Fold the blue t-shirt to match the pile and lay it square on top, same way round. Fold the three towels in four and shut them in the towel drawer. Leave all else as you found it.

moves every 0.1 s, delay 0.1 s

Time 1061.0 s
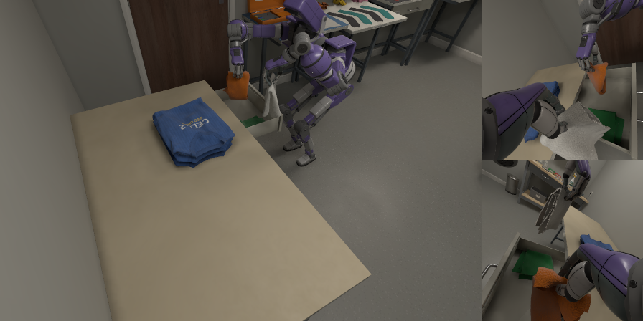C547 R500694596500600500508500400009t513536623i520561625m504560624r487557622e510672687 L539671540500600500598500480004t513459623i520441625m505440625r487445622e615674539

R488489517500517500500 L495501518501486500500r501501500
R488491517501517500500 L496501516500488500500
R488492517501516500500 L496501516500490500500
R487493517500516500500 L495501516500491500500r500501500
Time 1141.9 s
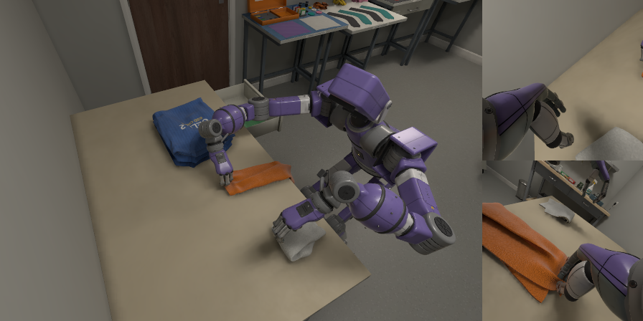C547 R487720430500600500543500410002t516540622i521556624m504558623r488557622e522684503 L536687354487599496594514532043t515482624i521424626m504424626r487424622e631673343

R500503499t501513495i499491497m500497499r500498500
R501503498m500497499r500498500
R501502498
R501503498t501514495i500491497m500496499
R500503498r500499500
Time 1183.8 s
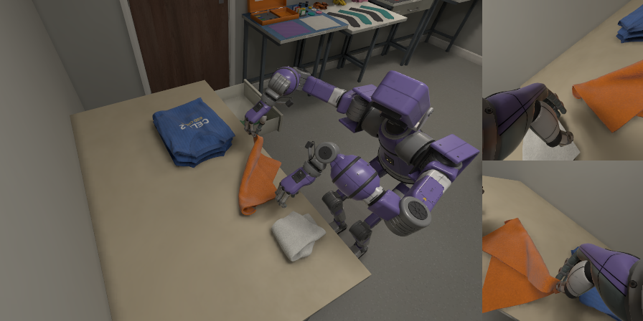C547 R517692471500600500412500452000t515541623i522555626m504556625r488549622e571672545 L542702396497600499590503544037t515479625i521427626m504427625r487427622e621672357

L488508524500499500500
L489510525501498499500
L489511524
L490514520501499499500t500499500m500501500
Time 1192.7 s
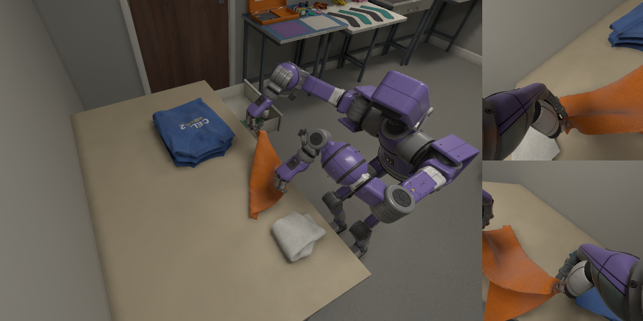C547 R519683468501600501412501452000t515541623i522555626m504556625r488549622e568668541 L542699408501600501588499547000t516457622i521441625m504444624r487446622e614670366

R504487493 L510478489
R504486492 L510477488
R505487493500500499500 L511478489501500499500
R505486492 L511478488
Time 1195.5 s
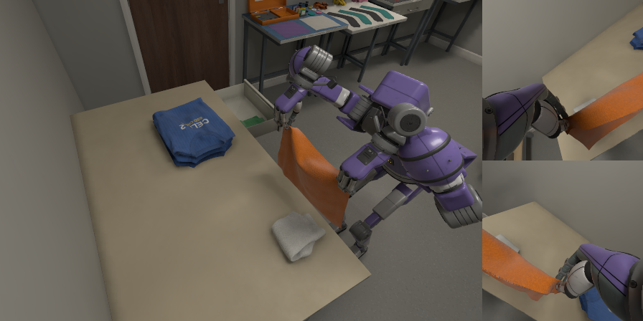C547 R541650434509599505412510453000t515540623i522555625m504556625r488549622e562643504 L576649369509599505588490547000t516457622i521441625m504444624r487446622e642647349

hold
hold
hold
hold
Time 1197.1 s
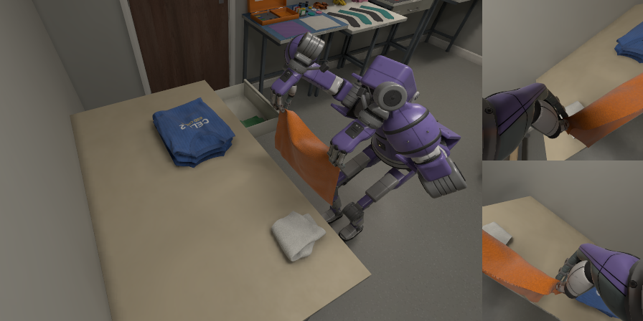C547 R540649460509599505412510453000t515540623i522555625m504556625r488549622e561643530 L575649395509599504588490547000t516457622i521441625m504444624r487446622e641647374

B485469499
B487473499
B489478500
B492485500
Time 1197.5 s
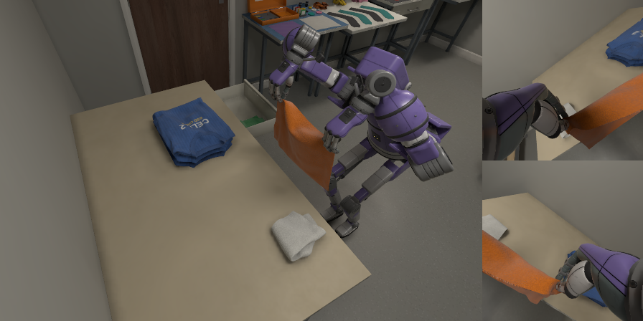C547 R540649474509599505412510453000t515540623i522555625m504556625r488549622e560643545 L574649410509599504588490547000t516457622i521441625m504444624r487446622e640647389

B496492500
hold
hold
hold
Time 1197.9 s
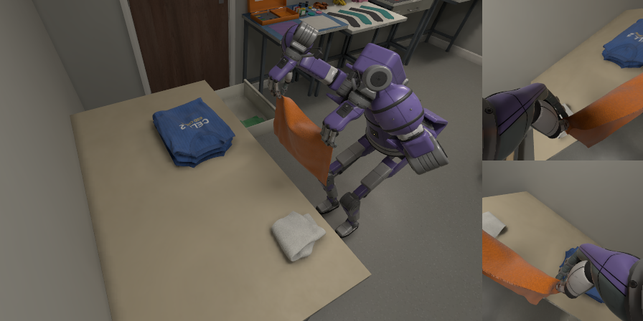C547 R540649479509599505412510453000t515540623i522555625m504556625r488549622e560643549 L574649415509599504588490547000t516457622i521441625m504444624r487446622e640647394

hold
hold
hold
hold
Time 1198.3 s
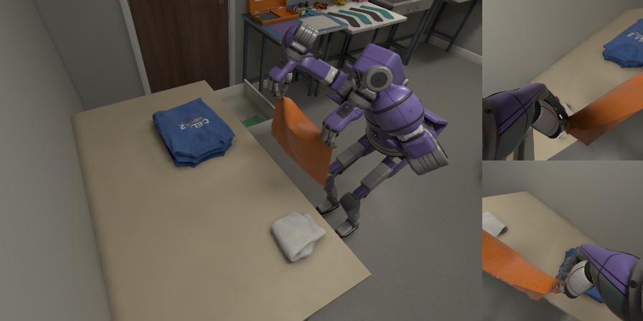C547 R540649479509599505412510453000t515540623i522555625m504556625r488549622e560643549 L574649415509599504588490547000t516457622i521441625m504444624r487446622e640647394

hold
hold
hold
hold
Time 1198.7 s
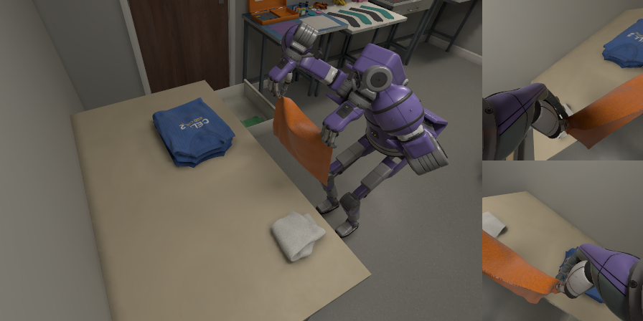C547 R540649479509599505412510453000t515540623i522555625m504556625r488549622e560643549 L574649415509599504588490547000t516457622i521441625m504444624r487446622e640647394

hold
hold
hold
hold
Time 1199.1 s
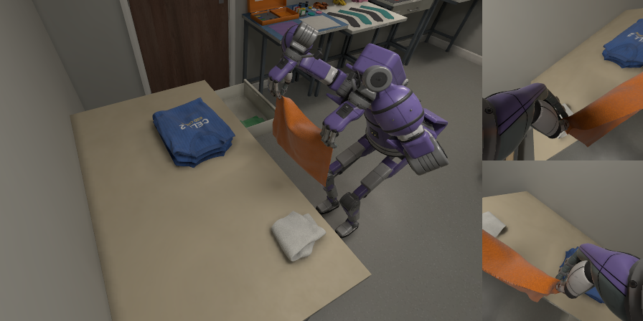C547 R540649479509599505412510453000t515540623i522555625m504556625r488549622e560643549 L574649415509599504588490547000t516457622i521441625m504444624r487446622e640647394

hold
hold
hold
hold
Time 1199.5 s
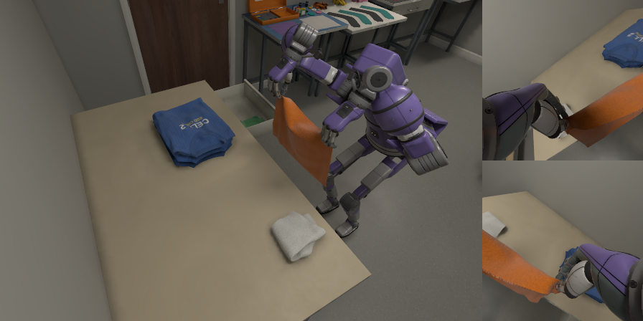C547 R540649479509599505412510453000t515540623i522555625m504556625r488549622e560643549 L574649415509599504588490547000t516457622i521441625m504444624r487446622e640647394

hold
hold
hold
hold
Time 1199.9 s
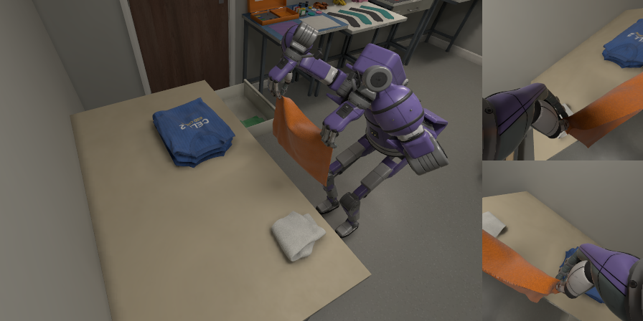C547 R540649479509599505412510453000t515540623i522555625m504556625r488549622e560643549 L574649415509599504588490547000t516457622i521441625m504444624r487446622e640647394

hold
hold
hold
hold
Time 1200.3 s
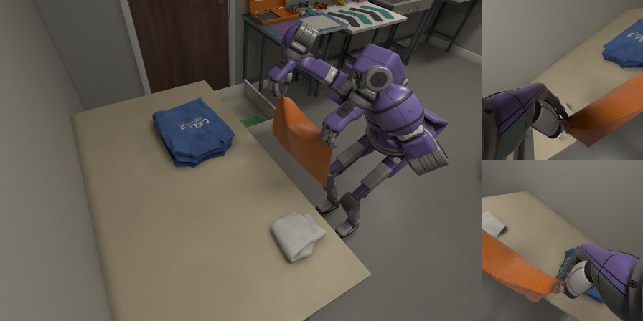C547 R540649479509599505412510453000t515540623i522555625m504556625r488549622e560643549 L574649415509599504588490547000t516457622i521441625m504444624r487446622e640647394

hold
hold
hold
hold
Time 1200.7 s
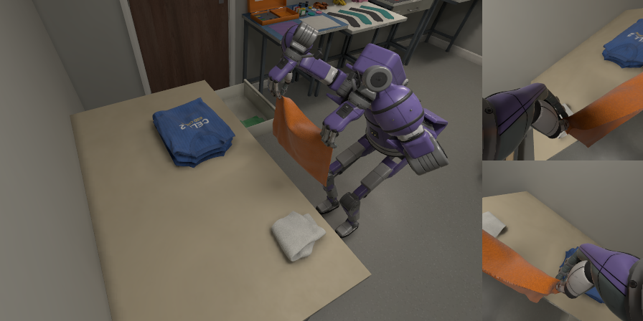C547 R540649479509599505412510453000t515540623i522555625m504556625r488549622e560643549 L574649415509599504588490547000t516457622i521441625m504444624r487446622e640647394

hold
hold
R500503501 L501503499
R500506501 L502506499e505500497
R500510502 L502510498e510499495
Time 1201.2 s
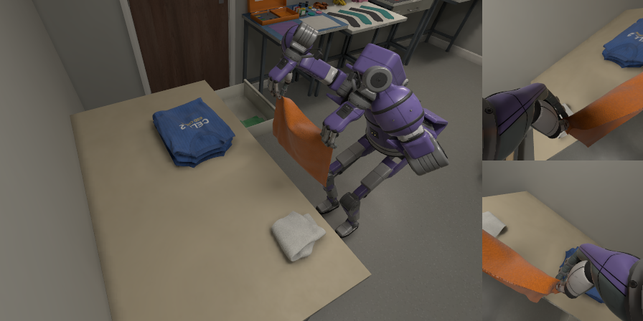C547 R540650479509599505412510453000t515540623i522555625m504556625r488549622e560643549 L574650414509599504588490547000t516457622i521441625m504444624r487446622e640647394

R500514502500500499500 L503513497501500499500e510502494
R500518503 L504518496
R499521503501500499500 L504521496
R499521503501500499500 L504522496501500499500
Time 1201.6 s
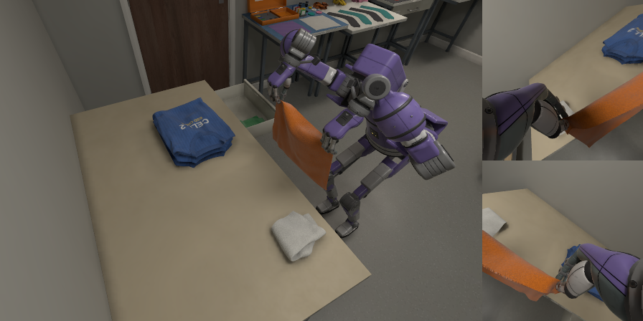C547 R540656480510599505412511453000t515540623i522555625m504556625r488549622e559646552 L575656413510599505588489547000t516457622i521441625m504444624r487446622e644649391

R499522504 L504522496
R500522503500500499500 L503523496
R500523502501500499500 L502523497500500499500
R500523501501500498500 L502523497
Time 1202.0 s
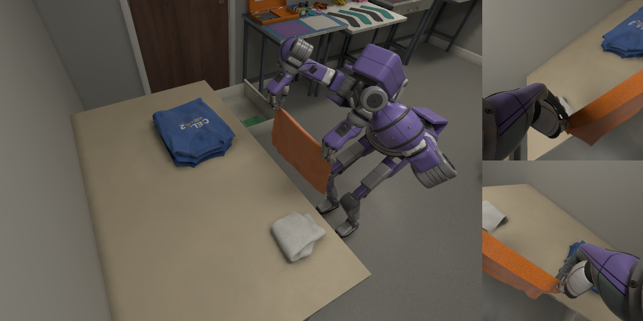C547 R539665481511599506413512453000t515540623i522555625m504556625r488549622e558651555 L577666412511599506588488547000t516457622i521441625m504444624r487446622e647654387

R499523501 L501522498501499499500
R499523501e499509509 L501523499
R499523501 L500523499501500499500
R499523501501500499500 L500523499
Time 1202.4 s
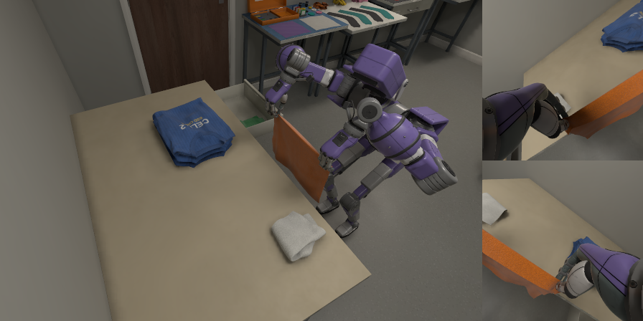C547 R539674481512599506413514453000t515540623i522555625m504555625r488549622e556656558 L577674411512599507587486547000t516457622i521441625m504444624r487446622e649660385

R499523500 L500523499500500499500
R499523500 L500524499500500499500e505507497
R499522500500500499500 L499523499501500499500e505508497
R499523500 L499523499
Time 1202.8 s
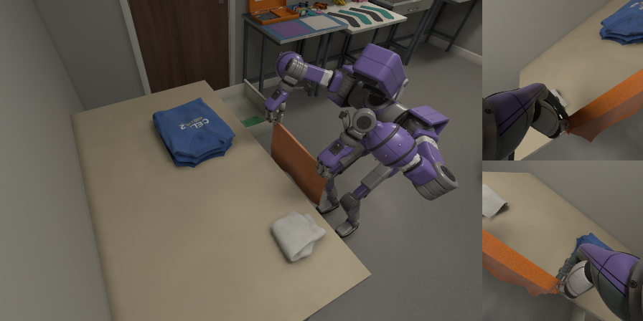C547 R539684481513599507413515453000t515540623i522555625m504555625r488549622e556660560 L577685411513599507587485547000t516457622i521441625m504444624r487446622e651664383

R498523500 L499523499500500499500
R498523500501500499500 L498522498500500499500
R497523499 L497522498
R493521497501500499500 L494521496501500499500
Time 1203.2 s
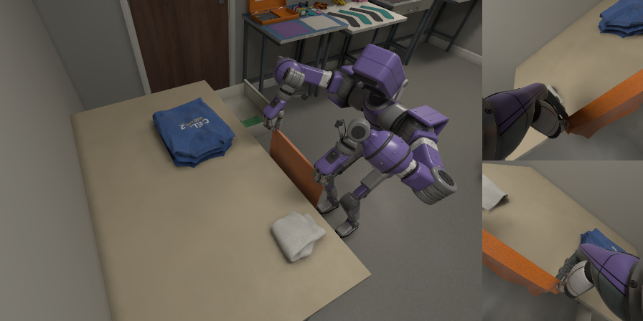C547 R539694481515599508413517453000t515540623i522555625m504555625r488549622e555665561 L576694411515599508587483547000t516457622i521441625m504444624r487446622e652668382

R489518495501500498500e499504498 L490518494501500498500
R485514493e498503493 L486514492
R482511491500500499500e497504490 L482511490500500499500
R481510490501500499500e497504489 L481510489501500499500
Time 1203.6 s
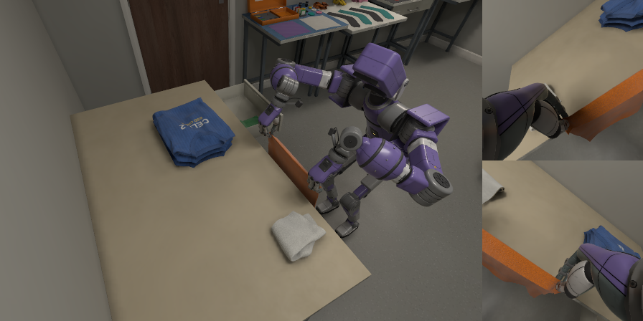C547 R534701479517598509414519453000t515540623i522555625m504555625r488549622e554667559 L572701409517598509587481546000t516457622i521441625m504444624r487446622e650671383

R479506489 L480506488501500499500
R480503489 L480502488
R480502489 L480501488m500504499
R479499489 L479499488499500501500
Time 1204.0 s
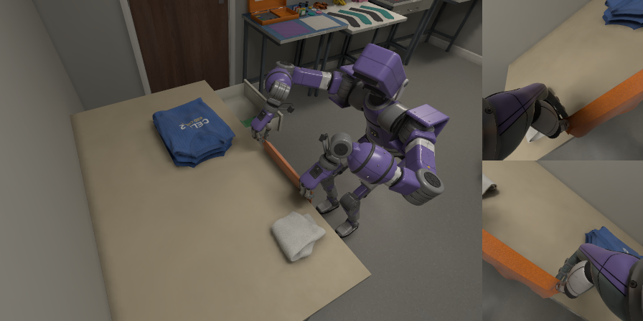C547 R526703474518598510414520453000t515540623i522555625m504555625r488549622e553669554 L564703404518598510586479546000t516457622i521441625m504444624r487446622e645673385

R479497490499500501500 L480498489
R479496490 L480496489499500502500t501485494i500511496r500501500
R479496489499500502500 L480495488
R479496489499500502500 L479495488498499502500
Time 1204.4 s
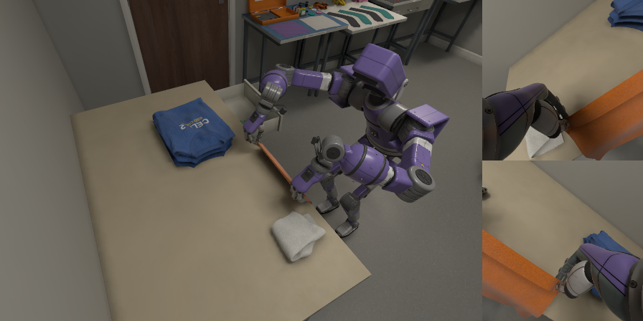C547 R518702470517598509414520453000t515540623i522555625m504555625r488549622e552669548 L556702400517598510587481546000t517457622i521441625m504444624r487446622e639672387

R480495489499500503500 L479495488498499503500i499512496
R480494490498500504500 L481494489498500503500
R481493490498500504500 L482493490498500504500
R484493492498501503500 L484493491498500504500m500504498r500501500
